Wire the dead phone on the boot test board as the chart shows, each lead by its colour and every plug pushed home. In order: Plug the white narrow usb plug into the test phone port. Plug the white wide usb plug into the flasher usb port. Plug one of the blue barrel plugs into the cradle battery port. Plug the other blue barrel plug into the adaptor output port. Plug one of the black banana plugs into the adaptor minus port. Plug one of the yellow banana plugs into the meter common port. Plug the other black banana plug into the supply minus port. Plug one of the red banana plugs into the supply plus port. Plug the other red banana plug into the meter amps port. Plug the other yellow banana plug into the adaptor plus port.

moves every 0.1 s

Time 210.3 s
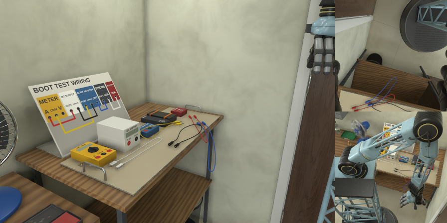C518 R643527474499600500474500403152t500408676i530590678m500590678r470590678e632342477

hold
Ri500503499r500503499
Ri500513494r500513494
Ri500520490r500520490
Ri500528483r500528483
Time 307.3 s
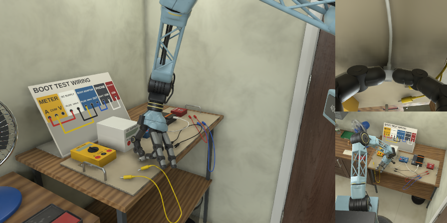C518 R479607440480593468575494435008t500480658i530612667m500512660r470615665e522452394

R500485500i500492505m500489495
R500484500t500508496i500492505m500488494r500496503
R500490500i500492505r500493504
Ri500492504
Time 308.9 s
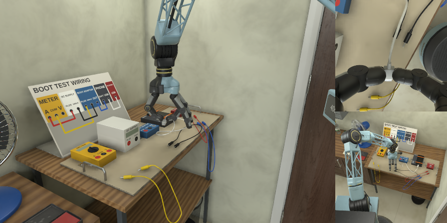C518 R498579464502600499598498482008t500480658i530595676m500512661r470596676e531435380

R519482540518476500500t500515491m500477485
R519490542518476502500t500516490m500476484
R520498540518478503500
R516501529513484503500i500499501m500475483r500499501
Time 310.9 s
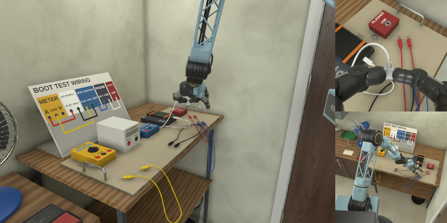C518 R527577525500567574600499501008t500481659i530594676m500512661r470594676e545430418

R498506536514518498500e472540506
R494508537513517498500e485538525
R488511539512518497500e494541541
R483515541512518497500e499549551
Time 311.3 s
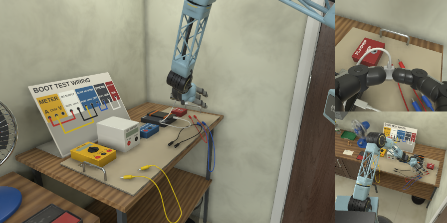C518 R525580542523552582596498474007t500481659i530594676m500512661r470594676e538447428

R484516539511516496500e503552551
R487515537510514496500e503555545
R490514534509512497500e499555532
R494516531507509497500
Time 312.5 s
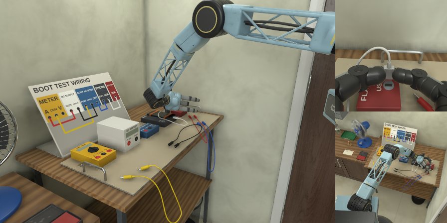C518 R520593567552534579584498446008t500481659i530592677m500512662r470592677e539486453

Ri500501500r500501500
R500501499501501500500
R500503499
R500504500501500499500
R501503501501500499500
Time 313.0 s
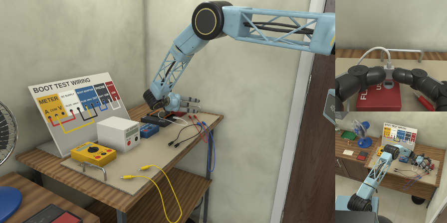C518 R520594567552533579584498445008t500481659i530593677m500512662r470593677e538487453

R501504500501501500500
R501504500502501500500
R501505500i500501499r500501499
R500505500
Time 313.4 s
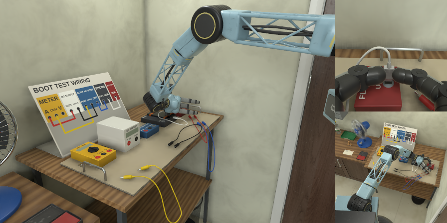C518 R521596567553531579583499444008t500481659i530593677m500512662r470593677e537490453

R500503500
hold
hold
hold
R501500500
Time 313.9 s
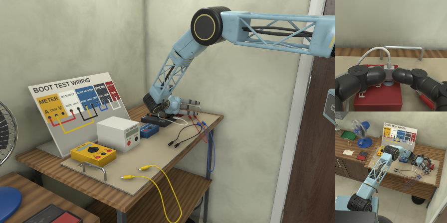C518 R521597567553531579583499444008t500481659i530594676m500512662r470594676e537491453

R501500500499499500500
R501500500
R501501500
R501503500
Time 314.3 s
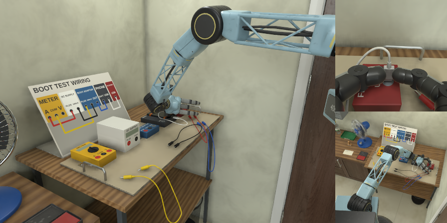C518 R521597567552531579584499445008t500481659i530594676m500512661r470594676e538491453

R500503500
R500503500t500511494m500484490
R500503500t500512494m500481489
Rt500513492m500479487
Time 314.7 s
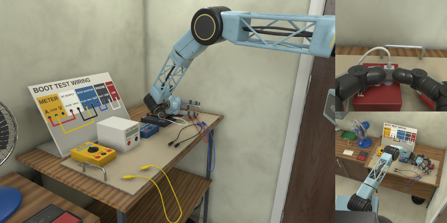C518 R521598567552531579584499445008t500481659i530594676m500512661r470594676e538491453

Rt500515491m500477485
Rt500516490m500475483
Rt500517490
hold
R501503500m500474483
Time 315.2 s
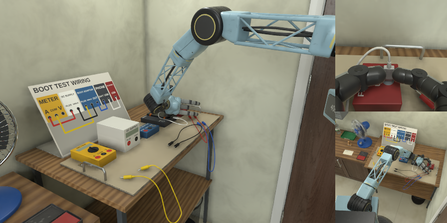C518 R521598567552531579584499445007t500481659i530594676m500512661r470594676e538491453

hold
R501504500
hold
R501505500
hold
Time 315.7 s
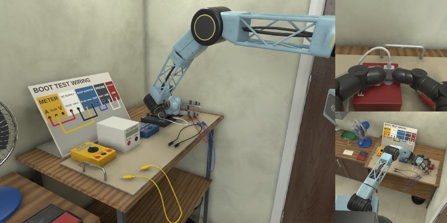C518 R521598567552531579584499445007t500481659i530594676m500511662r470594676e537491453

hold
R501505500
hold
R501506500
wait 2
Ri500506498m500474482r500506497
Ri500514493r500514493
Ri500514492r500514493
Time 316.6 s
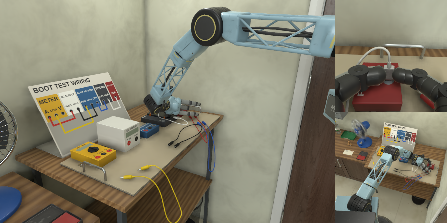C518 R521598567552531579584499445007t500481659i530600674m500511661r470600674e537492453

Ri500514492r500514492
Ri500513491r500513491
Ri500513491r500513491
Ri500512490r500512490
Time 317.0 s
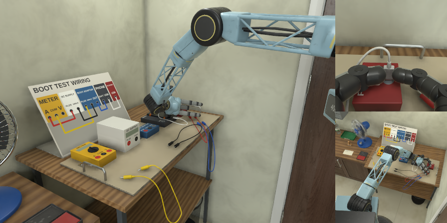C518 R521598567552531579584499445007t500481659i530617663m500511661r470617663e537492453

Ri500509492r500509492
hold
hold
R501506500
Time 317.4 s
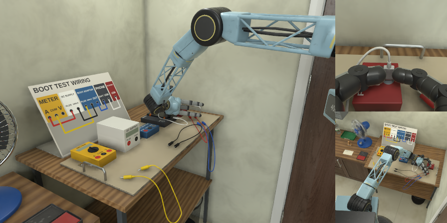C518 R521598567552531579584499445007t500481659i530626656m500511661r470621660e537492453

R501507500
R501508500
R501509500
R501509500
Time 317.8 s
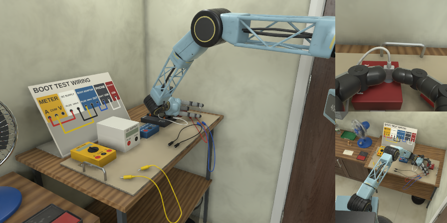C518 R521599567552531579584499445007t500481659i530626655m500512662r470621660e537493453

R501507500500500500500
R501507500
R501508500
R501510500
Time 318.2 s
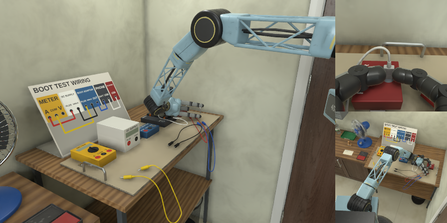C518 R521600567552531580584499445007t500481659i530626655m500512661r470621660e537493453

hold
R501510500
hold
hold
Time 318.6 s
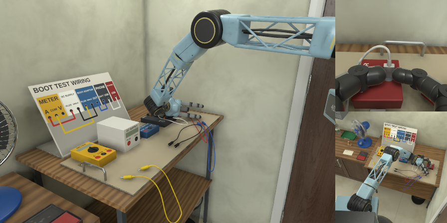C518 R521600567552531579584499445007t500481659i530626655m500512662r470621660e537494453

hold
hold
hold
R500503500t500504498i500499501m500499497r500505496
R500500500t500501498m500507498
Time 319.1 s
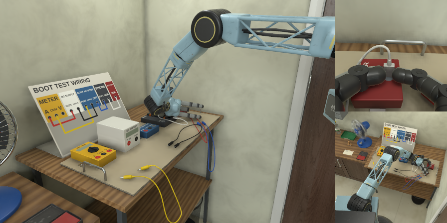C518 R521601567552532579584499445008t500481659i530625656m500512661r470623659e538493454

R500499500t500497499m500512498
Rt500495499m500513499r500501499
Rt500494499m500506500
R500499498500500500500t500497500m500501501
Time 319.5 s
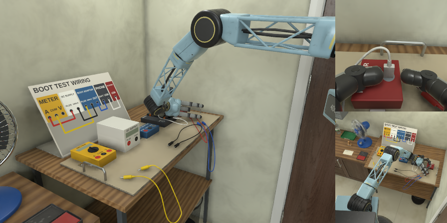C518 R521600567552532579584499445023t500476658i530625656m500523659r470625656e538493453

R497488491499498501500t500499500
R493477484497495502500
R496476483494489503500m500499500e499447481
R502482485491484504500e504442482
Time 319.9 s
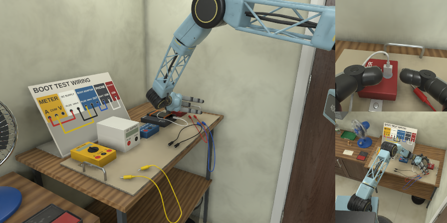C518 R519592561540538583590499457022t500476658i530625656m500522660r470625657e537478449

R507487487488481504500e515440489
R510489490485478504500
R511492491484477504500
R511492491483477503500
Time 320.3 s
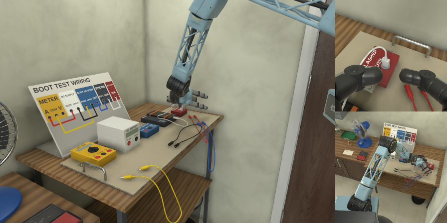C518 R521588558514554583599499484022t500476658i530625656m500522660r470625657e546454446

R511493492483477501500
R511494493484477499500
R510495493484476498500
R510496493484475497500
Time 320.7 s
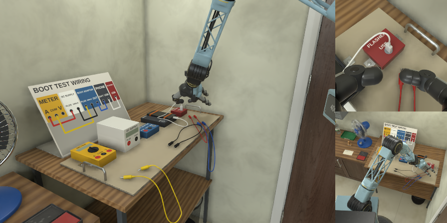C518 R525586553485574566597498524022t500476658i530625656m500522660r470625657e564438452

R511497494484474496500
R510498495485473495500
R509498495487472494500
R508498495490471494500
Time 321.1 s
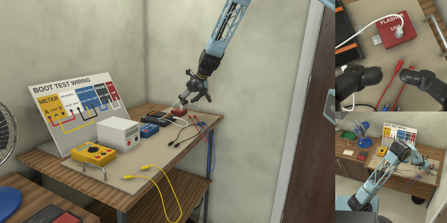C518 R529585549471587541580498561022t500476658i530625656m500522660r470625657e584432461

R508499495493471495500
R509500495494471496500
R509500495495470496500
R507499495496470495500
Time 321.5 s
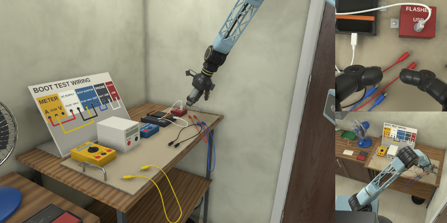C518 R533585545465592520546498589022t500476658i530625656m500522660r470625657e600434469

R507499495497470495500
R507500495498470495500
R507500495499470494500
R506499494499471494500
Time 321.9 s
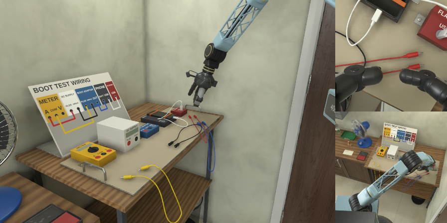C518 R536585542468595503501498600022t500476658i530625656m500522660r470625657e606437474

R506499493499471494500
R507500493500471494500
R507500493501471494500
R505499492502471494500
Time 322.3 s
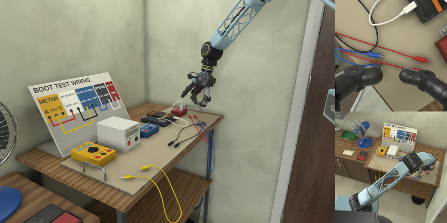C518 R539585538478597492458498591022t500476658i530625656m500522660r470625657e607440476

R506500491503471495500
R507500491504471495500
R507501491504471495500
R506504490504471495500
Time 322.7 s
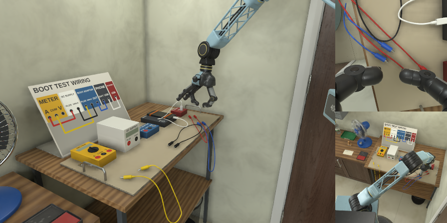C518 R542586534489599491422497563022t500476658i530625656m500522660r470625657e606439475

R507508491504472496500
R507510491505472497500
R508513491506471498500
R507514490506471498500
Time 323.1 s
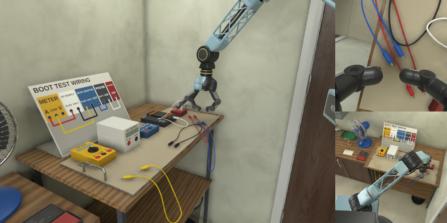C518 R545591530496600496403497523022t500476658i530625656m500522660r470625657e606439475

R507514490505473499500e504501501
R506513491505475500500e506501502
R506513493505477500500e505501502
R505514493504481500500e502502502
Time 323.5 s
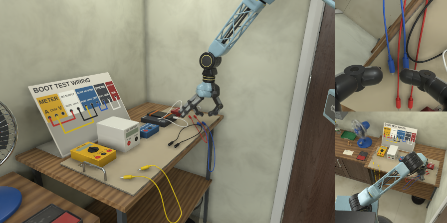C518 R548597527497600503401497486022t500476658i530625656m500522660r470625657e608439475

R504516494503484501500
R504518496502488501500
R503518497502492500500
R501511498501496500500
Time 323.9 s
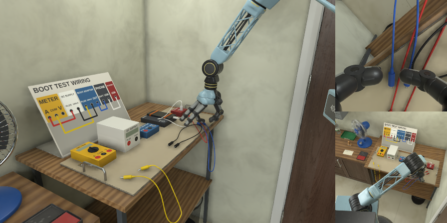C518 R549604525495600505405497469022t500476658i530625656m500522660r470625657e607442477

hold
hold
hold
hold
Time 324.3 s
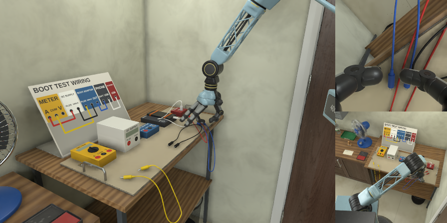C518 R549604525495600505405497469022t500476658i530625656m500522660r470625657e607443477

R500501498
R500502496501500500500
R499502495
R499502495500499500500
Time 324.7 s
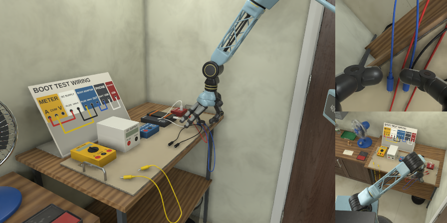C518 R549605523495600506405497469022t500476658i530625656m500522660r470625657e606442477

R500503498
R500505500
R500505500
R500505499
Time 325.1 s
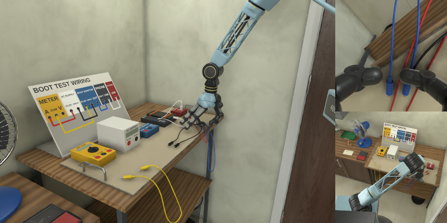C518 R549607523495600506405497469022t500476658i530625656m500522660r470625657e606443477

R500504499
R500504500
R500503500
R500503500
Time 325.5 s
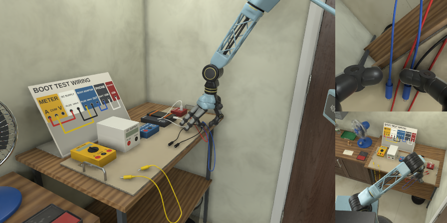C518 R549609523495600506405497468022t500476658i530625656m500521660r470625657e605444478

R500503500
R500500500
R501499500
hold
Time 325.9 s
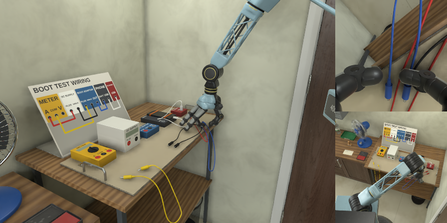C518 R549609523495600506405497468022t500476658i530625656m500521660r470625657e605445478

hold
Rm500501501
hold
hold
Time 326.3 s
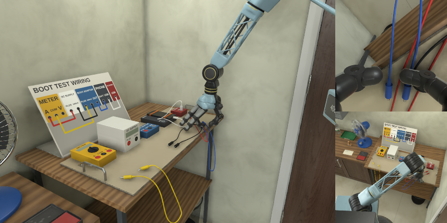C518 R549609523495600506405497469022t500476658i530625656m500522660r470625657e605444478

hold
hold
hold
hold
R500500500
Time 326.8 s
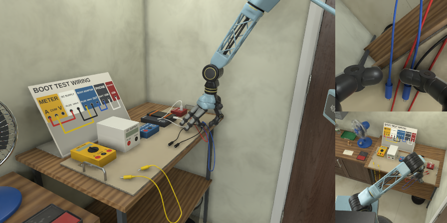C518 R549609523495600506405497469022t500476658i530625656m500522660r470625657e605444478

R500500502
R500499504501500500500
R499500506
R498500506
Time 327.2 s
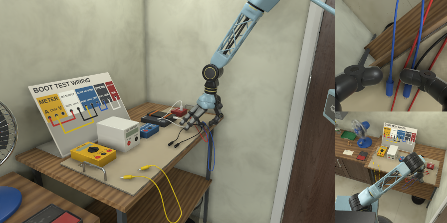C518 R549608524495600506405497468023t500476658i530625656m500522660r470625657e605445478

R498500506
R498500507m500500501
R497500506
R497500506
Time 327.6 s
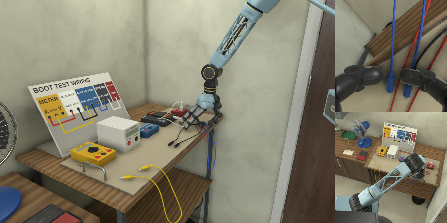C518 R548608526495600506405497468022t500476658i530625656m500522660r470625657e605446479

R498500505
R498500505
R498501505
R499501503m500500499
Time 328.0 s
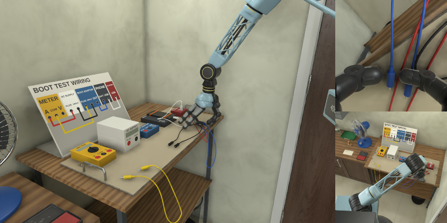C518 R547608529495600506405497468022t500476658i530625656m500521660r470625657e605447480

R499500502
hold
hold
Rm500501501
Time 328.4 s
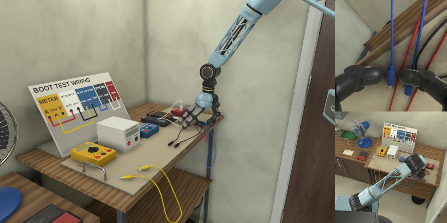C518 R547608530495600506405497469022t500476658i530625656m500521660r470625657e605448480

hold
hold
hold
hold
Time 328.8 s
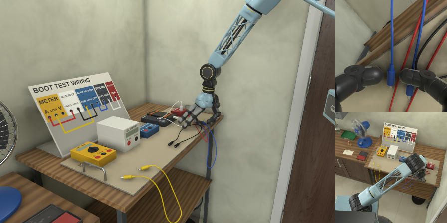C518 R547608530495600506405497469022t500476658i530625656m500522660r470625657e605447480

Rt500501500m500499500
Rt500505500m500495500
hold
Rm500495500
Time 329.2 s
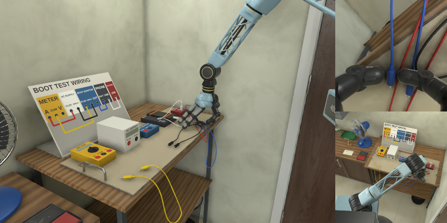C518 R547608529495600506405497469016t500479658i530625656m500518660r470625657e605447480

Rt500504500m500495500
Rm500495500
Rt500504500m500495500
Rt500504500m500495500
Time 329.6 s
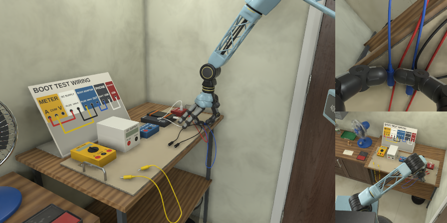C518 R547608529495600506405497469007t500483658i530625656m500513660r470625657e605447480

Rt500501500m500498500
Rt500503498i500498502m500494497r500498502
Ri500497503r500496503
R500498500i500496504m500494497r500496503
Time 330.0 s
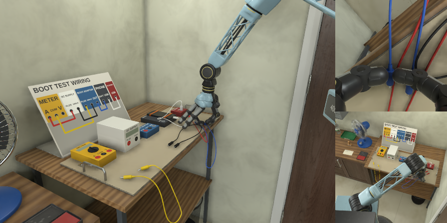C518 R547608529495600506405497469004t500484658i530623658m500512660r470624658e605447480

R500495500t500503498i500495504m500494497r500497503
R500492500i500494505m500493497r500495504
R500490500t500504498i500494505m500493496r500494505
R500487500
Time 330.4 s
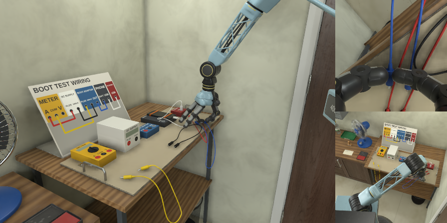C518 R547605530495600506405497469004t500484658i530617663m500511660r470618663e606445479

R501485500t500505497i500496503m500491495r500495503
R501489500
R500496500t500506496i500497502m500490494r500496502
Rt500507496i500497502m500489494r500497502
